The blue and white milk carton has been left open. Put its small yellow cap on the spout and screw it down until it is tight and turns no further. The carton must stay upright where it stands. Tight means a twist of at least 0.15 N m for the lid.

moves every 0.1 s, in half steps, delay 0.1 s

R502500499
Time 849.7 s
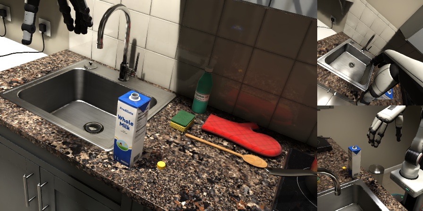C531 R440573452501600500549500587136t521485675i530648677m506649678r482650673l460647646e405549327

Ri499500500m500497500
Ri497500500m500473498r500485502l500497502
Ri494500500m501438479r501441491l502469509
Ri493500499m502425446r502417458l509424494
Rm503448440r503433425l510416453
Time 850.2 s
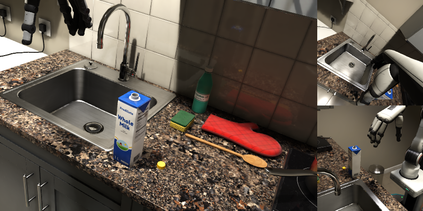C531 R440573452501600500549500587125t521485675i526648677m506613672r482623674l461636651e405549327

Rm502480460r502472437l506450436
Rl501488453
Rm500499492r501500493l500502480
Ri500501500m500500494r500500497l501501494
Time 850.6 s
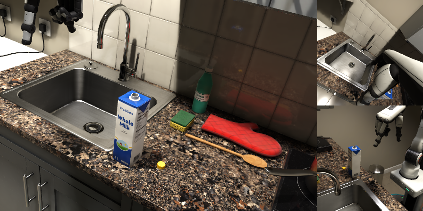C531 R440573452501600500549500587097t521484675i522643678m509562612r485557597l469554592e405549327

R512500497t500506501i500496500l501501497
R529502493500498500500t500511501i500490500
R553506486500496500500t500514501i500488500m500500499
R573508480500494500500t500513500i500489500
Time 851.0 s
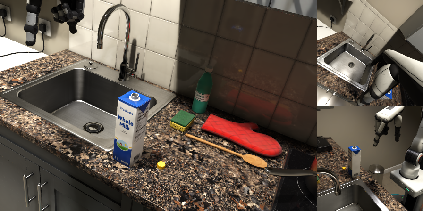C531 R443573451501600500548500587087t522491676i522637678m509562606r486557594l470555585e404549328

R586510478500494500500t500512500i500488500
R588512479500494500500t500512500i500489500
R588514479502494499500t500512500i500489500
R589516478502494499500t499511500i499488494
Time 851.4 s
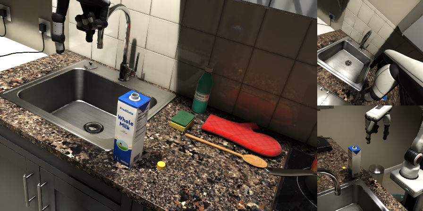C531 R462576447500600500543500590060t522510677i522620678m509562605r486557594l470555585e400548334

R588518477500496500500t500509498i500488488
R588518477499496498500t500509492i502489480
R586520478501494497500t501510484i502490485
R585522479501494497500t500506488i501497492
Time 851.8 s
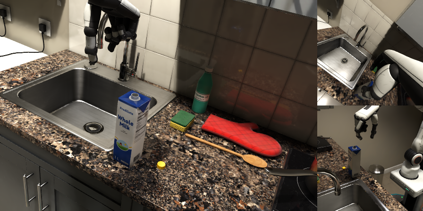C531 R479580442500600500540500592040t522522674i522604664m509562605r486557594l470555585e401547340

R585524479499494498500t500504491i500497499
R585526479500494500500t501506492i500498500
R582530478500494500500t501505494
R582534478499496498500
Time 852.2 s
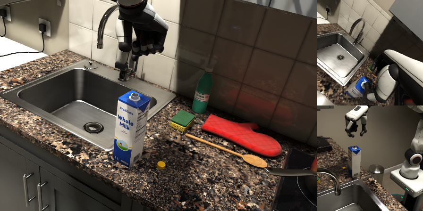C531 R497585438499600500535500594028t522531658i524598657m509562605r486557594l470555585e408546348

R579538481501496497500t501502499
R579542481501494497500
R573550480500494500500t500499501i501498499l500500499
R568556483500494500500t500501500i500500499
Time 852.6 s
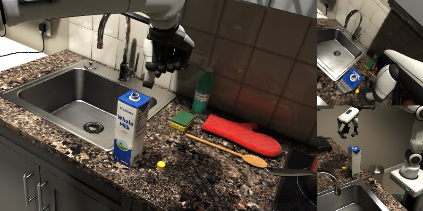C531 R517595433500600500530500595024t524535655i524598657m509562605r486557594l470555585e422547355

R560564486501494497500
R552572487501494497500l501500500
R535580488i500500501
R522584493500498500500
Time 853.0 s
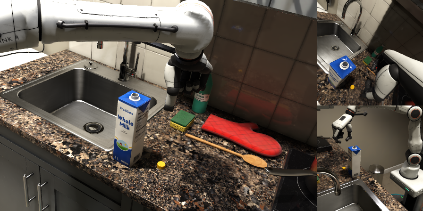C531 R530610430499600500526500597023t523535655i524598656m509562605r486557594l470556584e431549357

R505582497
R494580499501498497500
R487564502
R482552502
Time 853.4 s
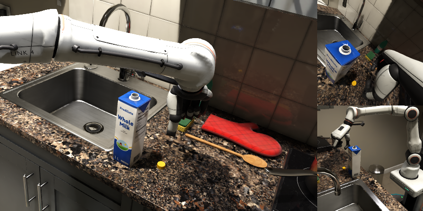C531 R531626430499600500524500597023t523535655i524598657m509562605r486557594l470556584e433549358

R487530502
R493510500
hold
hold
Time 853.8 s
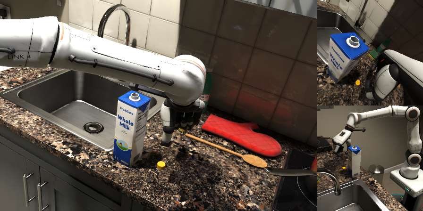C531 R529633430500600500524500597023t524535655i524598657m509562605r486557594l470556585e432549358

hold
hold
R497498499
R497496499
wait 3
R499516498
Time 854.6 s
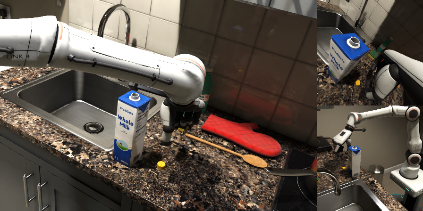C531 R529633430500600500524500597023t523535655i524598657m509562605r486557594l470556585e431549358

R501534497
R501558497
R501568497
R499576496
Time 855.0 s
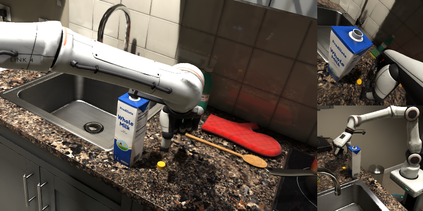C531 R529640430500600500524500597023t523535655i524598657m509562605r486557594l470556585e433550358

R499576496
R499566498
R499548498
R499534498
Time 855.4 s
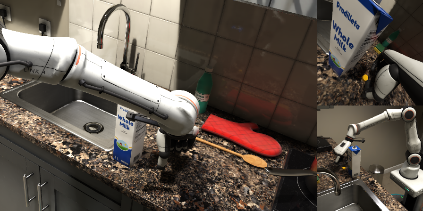C531 R529656430500600500524500597023t524535655i524598657m509562605r486557594l470556585e438551360

R499522498
R499510498
hold
hold
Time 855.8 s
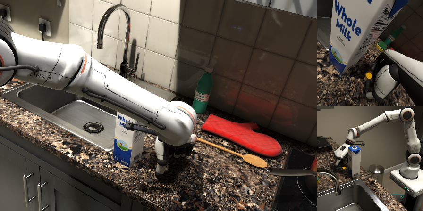C531 R529662429500600500524500597023t524535655i524598657m509562605r486557594l470556585e440552361

R498508501t500503500i500497500
R498518504t501505500i501494500
R498516501
R497506499t500503500i500495500
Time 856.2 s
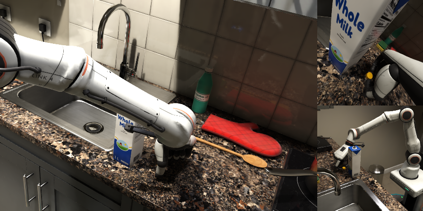C531 R529664430500600501524499597017t524539655i524594656m509562605r486557594l470556585e440552361

Rt500502500i500495501
hold
Rt500503500i500496501
R498506497498500501500t500503500i500495500
Rt500500499i500499500
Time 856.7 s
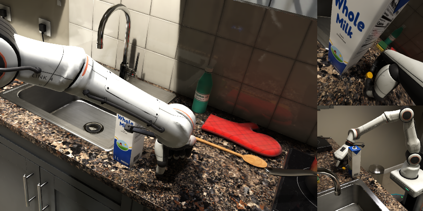C531 R529664430500600501524499597012t524542655i525589656m509562605r486557594l470556585e441552362

Rt500500499i500499499
R498502497t501503499i501497499m500500496r500501496l500501497
R501490497t501504499i501496499r500500496l501500496
R503474498t501505499i501495499m500500495r500500496l501501496
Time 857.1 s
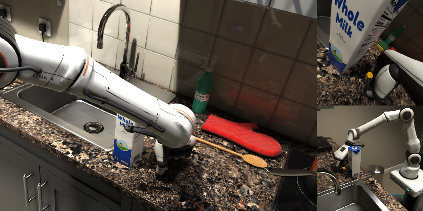C531 R529664430500600500524500597011t524543654i525588656m509562603r486557591l470556583e440552361

R506450498500498500500m500500495r500500496l501501496
R508434497500492500500t500503499i500497499r500501496
R508414497500482500500m500500496r500501496l500501497
R503402498500472500500m500500496r500501496l500501497
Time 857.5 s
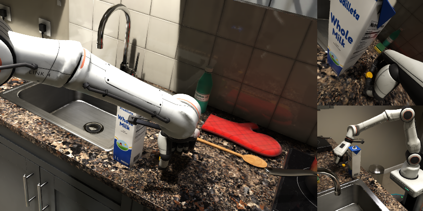C531 R531653430500600500520500598010t525543654i525587656m509562597r486557586l470557578e439552360

R500396500500468500500t500504499i500496499m500500496l500501497
R496396501498468501500m500501496r500501497l500501497
R489394502498466501500t501505498i501495498
R482398505499466503500m500501497r500502498l500501498
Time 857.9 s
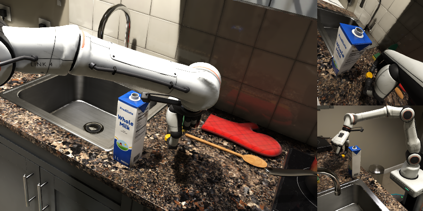C531 R531633430501600500500500600010t524543654i525587656m509562592r486558582l469559574e440552360

R473400506499466503500t501506498i501494498m500501498
R467404508499468503500r499502498
R455406511499466503500
R446412513499466503500
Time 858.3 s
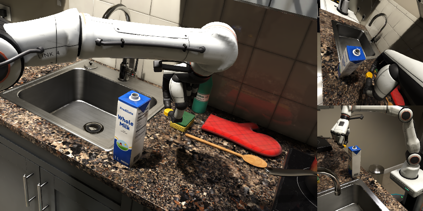C531 R526612431501600501476500597010t525543654i525587656m509564589r486560580l469560573e442553362

R437424514498468504500
R432438514498472504500
R432460514499474503500
R437480514499478503500
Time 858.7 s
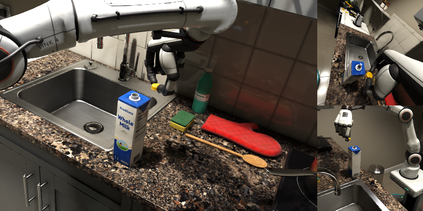C531 R514596434501600500454500589010t525543654i525587657m509564589r485561580l469560572e441553364

R447498511499482503500
R460504508499486503500
R475504502
Rt500504499i501495498
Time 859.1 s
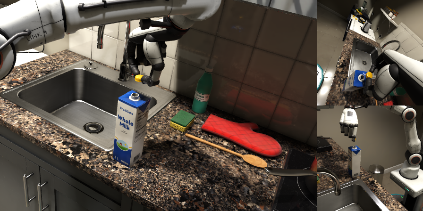C531 R503594436501600500442500582010t525543654i525587657m509564589r485561580l469560572e437551364

Rt500503500i501497499m500500501r500500501l501499501
Rt500502500m500499503r500499502l501499502
R499502498i500497499m500499505r500499504l501498503
R499510498l501499503
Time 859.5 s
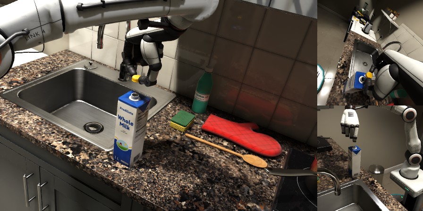C531 R502594436500600500442500581011t525543655i525587657m509563591r486560581l469559573e436551364

R499522498t500503499m500500503r500500503
R502530499
R501534497
R501532497
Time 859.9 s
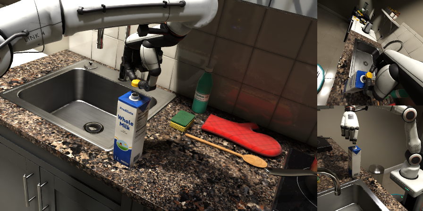C531 R502598436500600500442500581011t525543655i525587657m509563595r486559585l469558576e436551363

R499526498
R499518498m500500501r500499500l501499501
R499514498
R499508498
